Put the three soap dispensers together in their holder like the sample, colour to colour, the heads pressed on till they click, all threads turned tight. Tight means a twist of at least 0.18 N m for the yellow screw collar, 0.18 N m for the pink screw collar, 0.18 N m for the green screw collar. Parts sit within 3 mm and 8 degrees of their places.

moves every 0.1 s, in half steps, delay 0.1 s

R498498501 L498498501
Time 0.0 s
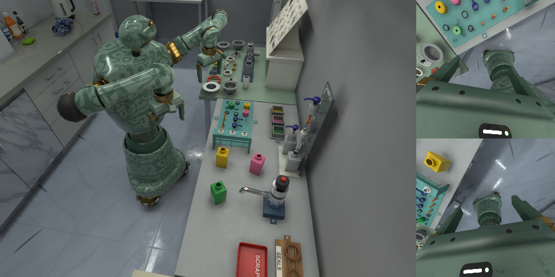C546 R461656420499600500424500435110e393616398 L500660508500600500424500435110e515615579

R498496501 L498496501
R498488501e498488504 L498488501e495488503
R498478501e495476508 L498478501e491476505
R497468502499500498500e494466510 L498470504499500498500e490466506
R497462502e493460511 L498464504e489460504
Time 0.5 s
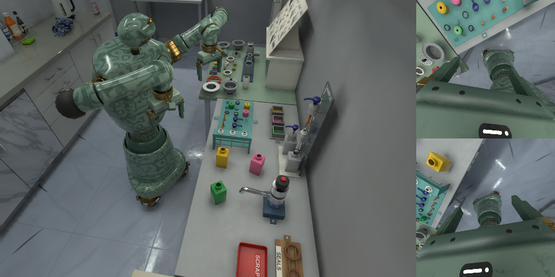C546 R461653420500600500424500435110e393613399 L500656508500600500424500435110e514612579

R497456502e495454515 L497456502e486454504
R498450501e496450516 L498448501e485452502
R498450501e496452516 L500450500e486452504
R498456501e497456514 L498458501e488456503
R500460500e496458512 L498462501e490460503
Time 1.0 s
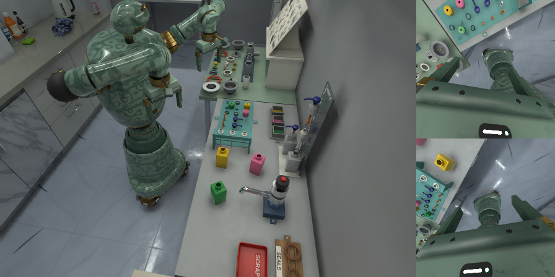C546 R461640420500600500424500435110e391600403 L499643509501600499424500436110e510599580

R500460500e496456512 L500460500e490458503
R498460501e496456512 L500458500e489456502
R498458501e498456513 L498456501e489456502
R500456500e498456513 L498456501e489456502
R500458500e497458511 L500460500e490458503
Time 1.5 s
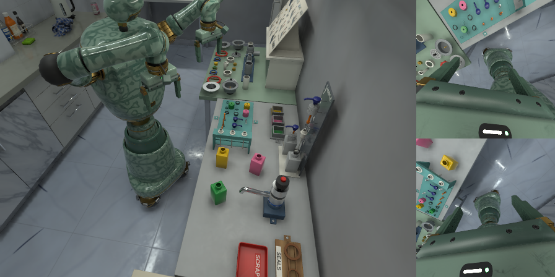C546 R461628420500600500424500435110e390588406 L499632508501600499424500436110e507587581

R500462500e497460511 L500462500e492460502
R498460501e497458511 L498460501e492460502
R498460501e497458511 L498460501e492460502
R498462501e499460510 L499462503e492460502
R500462500e499460510 L501462502e491460501
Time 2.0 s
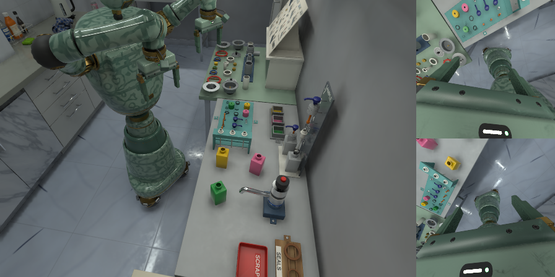C546 R461617420500600500424500435110e389576409 L499621508501600499424500435110e505576581

R500462500e499462510 L500462500e493460500
R500464500e500464507 L500464500e495462499
R500460500e501460509 L500460500e493460500
R500462500e501460509 L500462500e493460500
R500462500e500460507 L498462501e495462499
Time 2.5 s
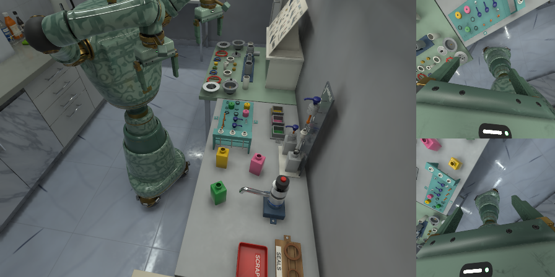C546 R461607420500600500424500435110e389565412 L499610508501600499424500436110e503564581

R499462498e500460507 L500462500e496460500
R499458498e501458509 L500458500e493458500
R498462501e500460507 L498462501e495460499
R498466501e500460507 L500464500e496460500
R500468500e500464504 L500468500e497462499
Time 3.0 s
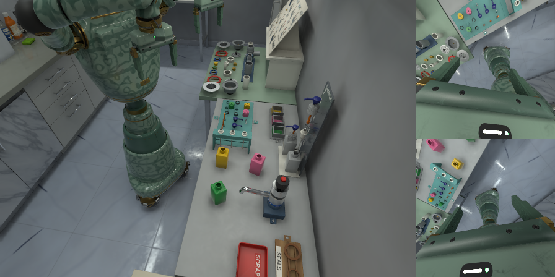C546 R461597420500600500424500435110e389554414 L499600508501600499424500436110e501553581

R500474500e502470503 L500476500501500502500e499468498
R500484500e502480503 L500484500e499480498
Re501492502 Le500492500
hold
hold
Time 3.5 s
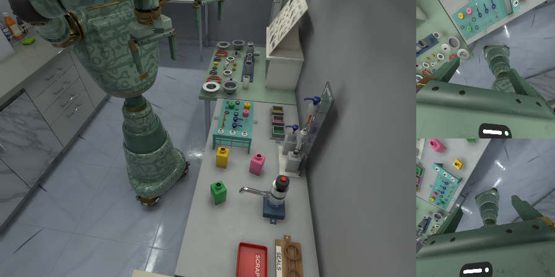C546 R461592420500600500424500435110e389547415 L500595508500600500424500436110e501546581

hold
hold
B501499500
B503498500
B505497500
B508496499
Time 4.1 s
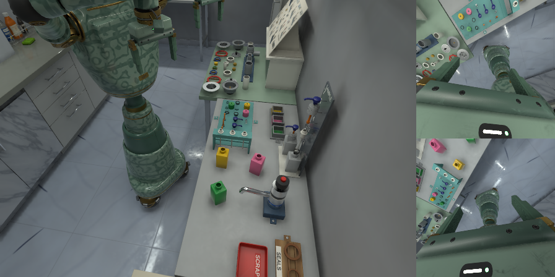C546 R461592419500600500424500435110e389547414 L500595508500600500424500436110e501546580

B510495499
B512494499
B514493499
B517492499
B518490499
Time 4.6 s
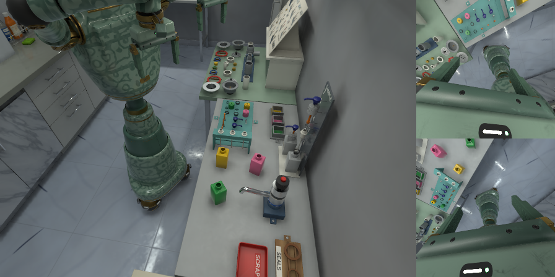C546 R464592412500600500423500436110e391547408 L503595500500600500423500436110e504546574

B520489499
B521489499
B523489499
B524488499
B525487499
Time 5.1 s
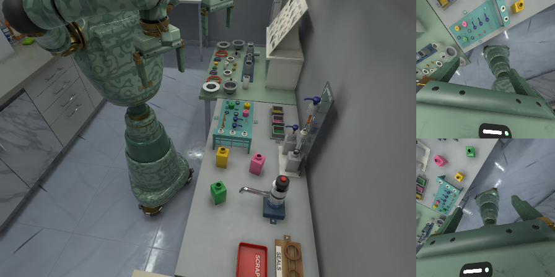C546 R469592400500600500423500436110e396547397 L508595488500600500423500436110e509546562

B526486498
B527486498
B527486499
B527486499
B527485498
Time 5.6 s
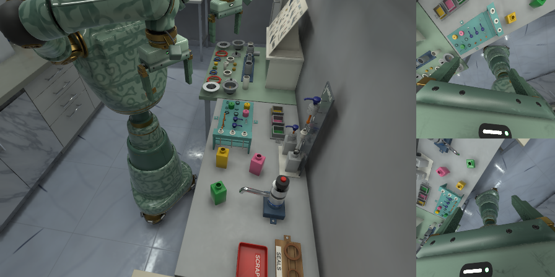C546 R476592384500600500423500436110e403547382 L515595472500600500423500437110e516546546

B527485498
B527486499
B527487499
B526487498
B525487498
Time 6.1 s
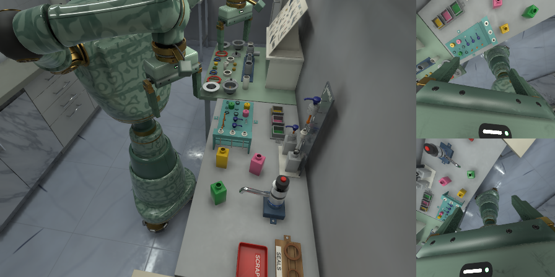C546 R482592368500600500422500437110e409547366 L522595456500600500422500437110e524546530

B523487499
B522488499
B521489499
B520490499
L501500502 B518491499
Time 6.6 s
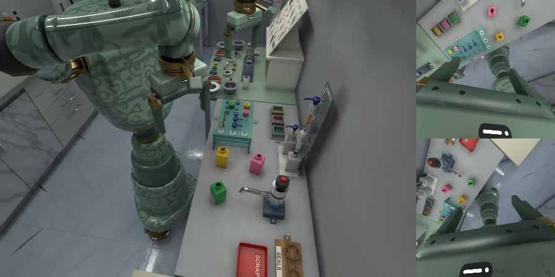C546 R487592355500600500422500437110e414547353 L527595442500600500422500437110e530546516

B516492499
B513493499
B511494499
B509495499
B507496500
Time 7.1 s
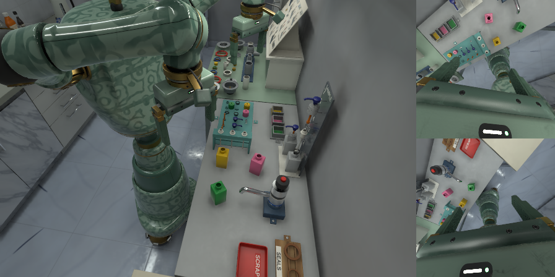C546 R490592346500600500422500438110e417547344 L531595434500600500422500438110e534546507

B505497500
hold
hold
hold
hold
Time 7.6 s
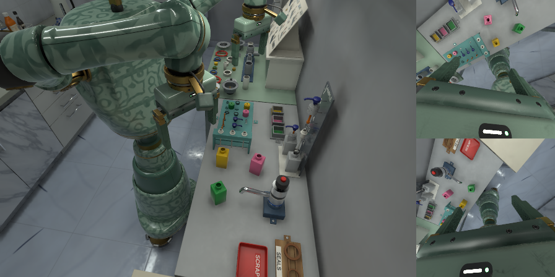C546 R491592344500600500422500438110e418547342 L532595432500600500422500438110e535546505

hold
hold
R491500501500502500500 L496510493
R482498501500504500500 L492524484
R469498500500508500500 L486548469500502500500
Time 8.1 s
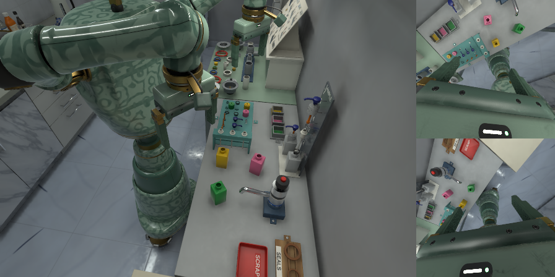C546 R490592345500600500421500438110e418547341 L531597431500600500422500438110e535547504

R456500501500510500500 L482568455500504500500
R442500500500514500500 L480580447500504500500
R432500499502516499500 L477584446499504498460
R427498502502516499500 L477586446499506498460
R427498502501518502500 L476588444500506500460
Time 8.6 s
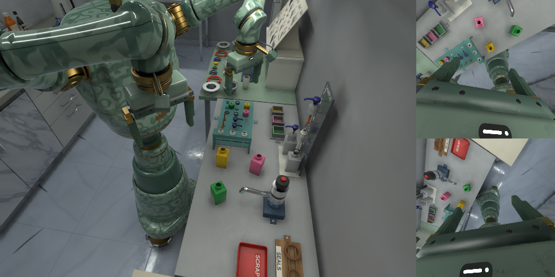C546 R477592344501600500415500447110e404548337 L527615419500600500420500440108e539554491

R428498501501518502500 L478588443500508500488
R428500501501518502500 L481590444497508499500
R426500500501518502500 L479590445497508499500
R427500502501518502500 L480588447499510498500
R427498502501518502500 L480588447499510498500
